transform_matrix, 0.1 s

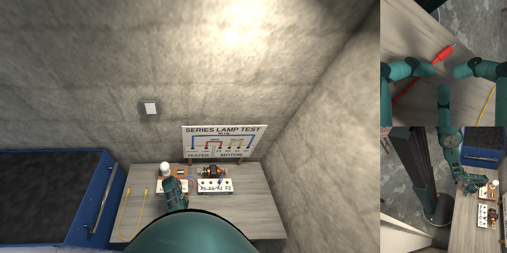R 250 85 34, -57 22 -79, -5 95 31, 28, tips 0 -23 137, 19 11 136, -19 11 136. Base. Camera 110 1 954, 67 1 -74, 1 -100 0
matrix: -0.818 -0.053 -0.573 0.250 -0.219 0.950 0.224 0.085 0.532 0.308 -0.789 0.034; gripper: 0.028; thumb: 0.000 -0.023 0.137; index: 0.019 0.011 0.136; middle: -0.019 0.011 0.136
base: 0.000 0.000 0.000

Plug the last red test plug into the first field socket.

matrix: -0.824 -0.029 -0.567 0.230 -0.197 0.951 0.238 0.083 0.532 0.308 -0.789 0.030; thumb: 0.000 -0.023 0.136; index: 0.018 0.010 0.137
